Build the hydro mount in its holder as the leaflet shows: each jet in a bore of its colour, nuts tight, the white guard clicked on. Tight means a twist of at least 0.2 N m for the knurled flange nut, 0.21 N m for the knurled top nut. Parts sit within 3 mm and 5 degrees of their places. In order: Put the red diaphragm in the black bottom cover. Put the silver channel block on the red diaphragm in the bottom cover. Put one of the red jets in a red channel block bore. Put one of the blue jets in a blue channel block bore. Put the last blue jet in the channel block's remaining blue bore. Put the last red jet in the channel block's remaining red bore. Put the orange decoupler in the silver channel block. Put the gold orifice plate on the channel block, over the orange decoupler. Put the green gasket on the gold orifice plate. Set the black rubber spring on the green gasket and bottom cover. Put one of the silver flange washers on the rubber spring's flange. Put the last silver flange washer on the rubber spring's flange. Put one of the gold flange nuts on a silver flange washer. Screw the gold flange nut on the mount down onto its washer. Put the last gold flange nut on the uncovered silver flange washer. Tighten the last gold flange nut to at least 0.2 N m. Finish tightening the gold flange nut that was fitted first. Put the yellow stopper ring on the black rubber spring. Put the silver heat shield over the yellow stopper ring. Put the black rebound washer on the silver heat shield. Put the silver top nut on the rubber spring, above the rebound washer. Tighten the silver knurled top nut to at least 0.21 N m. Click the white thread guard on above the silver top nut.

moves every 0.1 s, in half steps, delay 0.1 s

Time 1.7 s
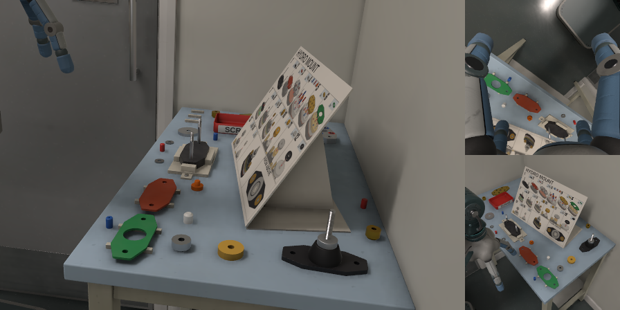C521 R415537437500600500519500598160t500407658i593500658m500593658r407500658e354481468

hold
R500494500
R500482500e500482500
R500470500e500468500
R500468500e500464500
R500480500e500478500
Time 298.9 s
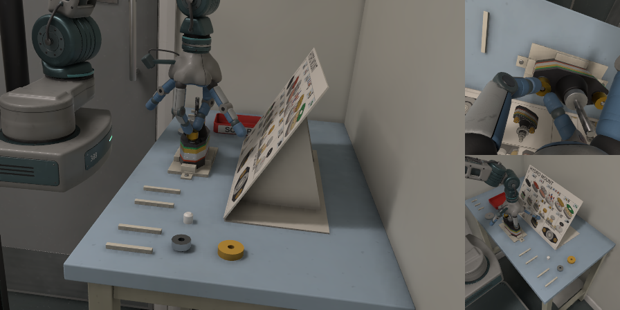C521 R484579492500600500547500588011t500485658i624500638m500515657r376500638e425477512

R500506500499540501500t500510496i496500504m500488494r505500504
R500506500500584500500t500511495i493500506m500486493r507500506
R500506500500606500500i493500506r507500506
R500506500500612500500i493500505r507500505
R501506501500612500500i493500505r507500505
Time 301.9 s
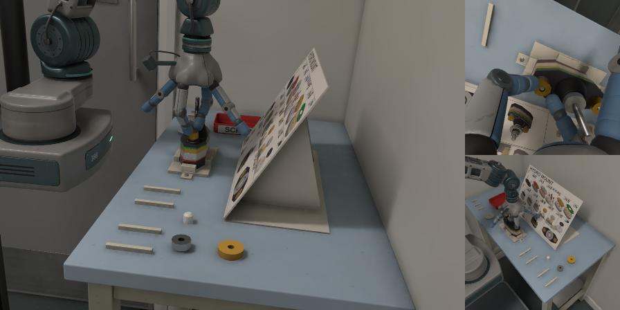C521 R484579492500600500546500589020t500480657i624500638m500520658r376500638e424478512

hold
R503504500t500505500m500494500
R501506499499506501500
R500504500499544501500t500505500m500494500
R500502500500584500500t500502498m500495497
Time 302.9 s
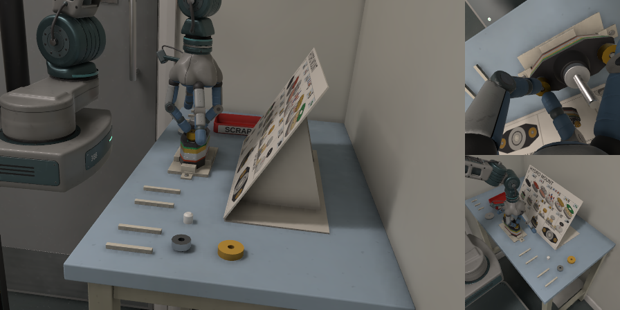C521 R484579492500600499599500510007t500485656i620500642m500512656r380500642e426477512

R499504501503610500500t500505498i493500505m500493496r507500505
R499504501501608501500t500506498i495500504m500491496r507500505
R500504503500608500500t500506497i495500503m500490495r506500504
R500504503500610500500t500507497i494500504m500489494r507500505
R501504501501602499500i495500503r506500504
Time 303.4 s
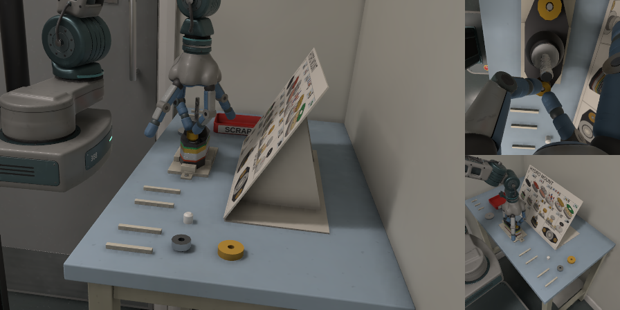C521 R484579492500600500555500416007t500486656i611500648m500512656r390500649e426476513

R501502501500566500500t500504498i501500499m500493496r501500500
R501500501500518500500t500499500i510500493m500501499r490500493
R501500501500460500500t500495501i514500490m500507501r486500490
R501500501501416499500t500494502i512500491m500508502r486500489
R500500500501396501500t500494502e496506496
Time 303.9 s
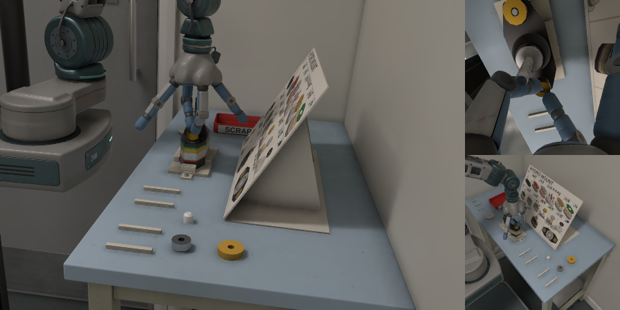C521 R484579492500600500548500412013t500484656i620500642m500515656r382500644e426476513

R500500500500392500500t500498501m500503501
R497500500500392500500
R501500499500392500500
R503500500500392500500
R500500500500392500500
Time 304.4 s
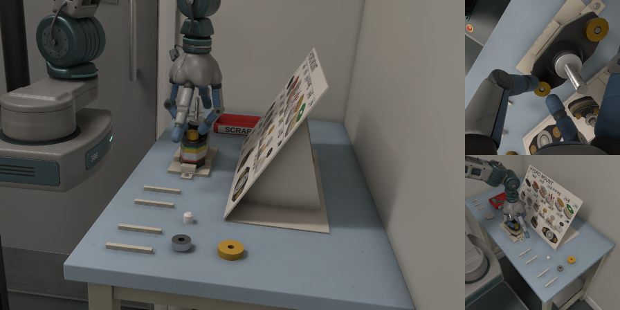C521 R484579492500600501600500501020t500480658i624500638m500520658r376500638e425477512

R500500500500392500500
R500500500500392500500t500506500m500495500
R500500500500392500500
R500500500499398499500t500506500m500495500
R501502501499436499500t500500499m500494500
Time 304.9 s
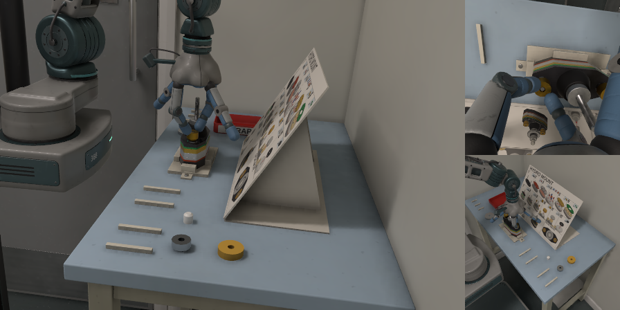C521 R484579492500600500555500583012t500485658i624500638m500516658r376500638e425477512

R501506501500484500500t500506497m500494497
R500508500499540501500t500510495i497500503m500488494r503500503
R500506500499584501500t500513494i493500506m500485491r507500506
R500506500500606500500i493500506r507500506
R500506500500612500500i493500506r507500506
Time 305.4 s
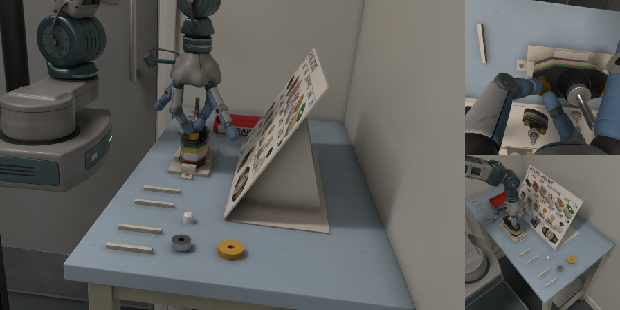C521 R484579492500600500582500557006t500487657i619500643m500512657r381500643e425477513

R500506500501612501500i493500505r507500505
R500506500503612500500i493500505r507500505
R501506501501610499500i493500505r507500505
R501506501500610500500i493500505r507500505
R501506501500610500500
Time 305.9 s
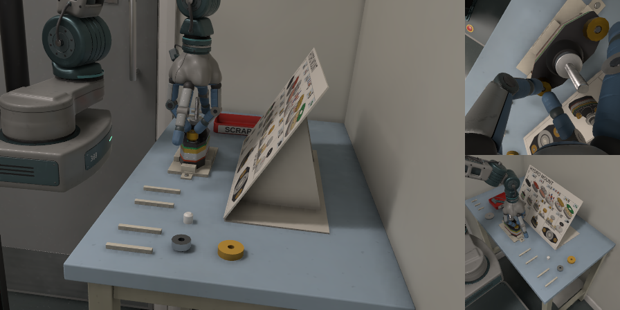C521 R484579492500600500593500462006t500487657i609500650m500512657r391500650e426476513

R501506501500612500500i498500501r502500501
R501506501500612500500i502500499r498500499
R501506501500604500500i503500498r497500498
R501504501501566499500t500506497i506500496m500491495r494500496
R503500500501520499500t500499499i508500494m500500499r494500496
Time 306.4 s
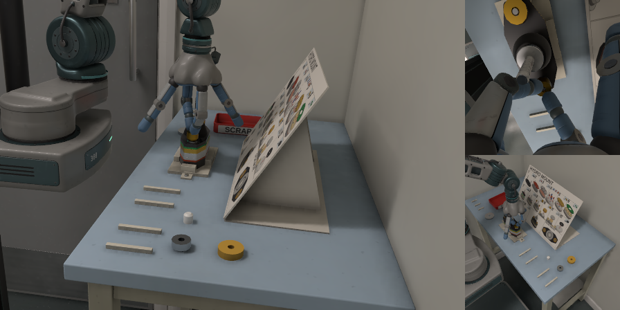C521 R484579492500600500531500405006t500487657i610500650m500513657r391500650e426476513

R503500500500462500500t500494501i513500490m500506501r489500492e496506496
R503500500500418500500t500493501m500508501
R497500500500396500500t500493501i509500492
R501502499501392499500m500503500r495500495
R503502500500392500500t500499500m500501500r495500495
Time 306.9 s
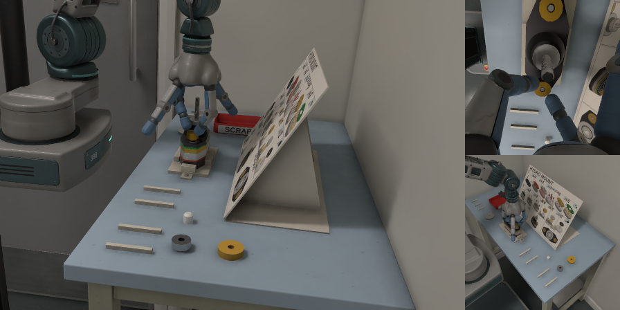C521 R484579492500600501584500445021t500479657i623500639m500520657r380500642e426477512

R499500501500392500500t500501500i501500499
R499500501500392500500
R500500500500392500500
R501500499500392500500
R500500500500392500500
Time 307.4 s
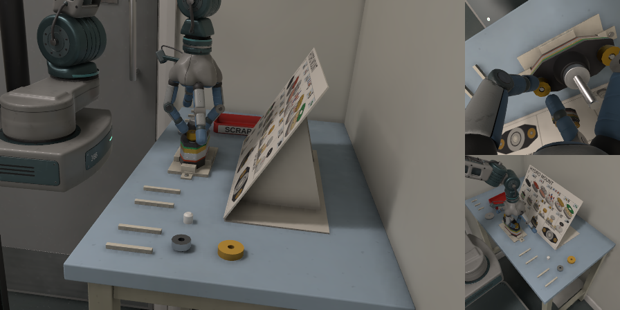C521 R484579493500600500592500540020t500480657i624500638m500520657r376500638e426477512

R500500500500392500500
R499500499500398500500e492506497
R500500500499436499500
R500500500499476499500
hold
